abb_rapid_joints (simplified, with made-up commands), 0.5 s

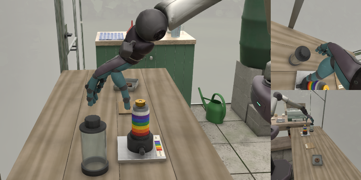R joints -47 36 -19 82 -23 39 60, 595 283 186, -2 -1 -100, 98 -19 -1, 88, tips 15 -5 124, 21 98 125, 4 98 125, -12 99 122, -28 98 106. Torso joints 737. Base. Camera 424 1017 499, 13 -93 -35, -99 -13 0
MoveAbsJ [-47.1,36.4,-18.9,82.4,-22.9,38.7,60.1], v10, fine, tool0;
g_MoveTo 88.3;
Set_thumb [14.6,-4.9,124.2];
Set_index [21.1,98.3,125.1];
Set_middle [3.6,98.5,125.3];
Set_ring [-12.4,99.0,122.0];
Set_little [-27.6,98.0,105.7];
Set_torso [736.8];
Set_base [0.0,0.0,0.0];

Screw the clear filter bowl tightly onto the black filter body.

MoveAbsJ [-20.1,40.1,12.1,76.1,-14.2,27.9,8.1], v300, fine, tool0;
g_MoveTo 88.2;
Set_thumb [14.7,-4.8,124.2];
Set_index [21.1,98.5,125.1];
Set_middle [3.6,98.7,125.2];
Set_ring [-12.4,99.2,122.0];
Set_little [-27.7,98.5,105.4];
Set_base [0.0,-0.1,0.0];
